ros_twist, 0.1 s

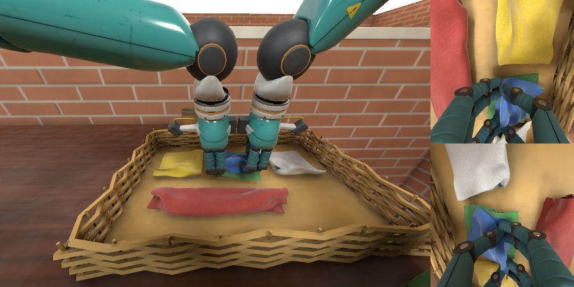R 488 -86 47, 27 3 -96, -96 -1 -27, 0, tips 0 -5 143, 12 3 144, -12 8 146. L 482 0 47, 27 -3 -96, 96 3 26, 0, tips 0 8 144, 12 -8 145, -12 -8 146. Base. Head 0 29. Camera 199 0 260, 88 0 -48, 0 -100 0

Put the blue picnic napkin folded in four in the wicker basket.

right_twist: {linear: {x: -0.003, y: 0.001, z: 0.000}, angular: {x: -0.01, y: 0.19, z: 0.04}}
right_gripper: {position: 0.000}
right_thumb: {thumb_x: 0.000, thumb_y: -0.080, thumb_z: 0.025}
right_index: {index_x: 0.000, index_y: 0.070, index_z: 0.020}
right_middle: {middle_x: 0.000, middle_y: 0.070, middle_z: 0.020}
left_twist: {linear: {x: -0.005, y: 0.000, z: 0.002}, angular: {x: 0.00, y: 0.18, z: -0.04}}
left_gripper: {position: 0.000}
left_thumb: {thumb_x: 0.000, thumb_y: 0.075, thumb_z: 0.025}
left_index: {index_x: 0.000, index_y: -0.060, index_z: 0.015}
left_middle: {middle_x: 0.000, middle_y: -0.061, middle_z: 0.016}
cmd_vel: {linear: {x: 0.000, y: 0.000}, angular: {z: 0.00}}
head: {pan: 0.00, tilt: 0.00}
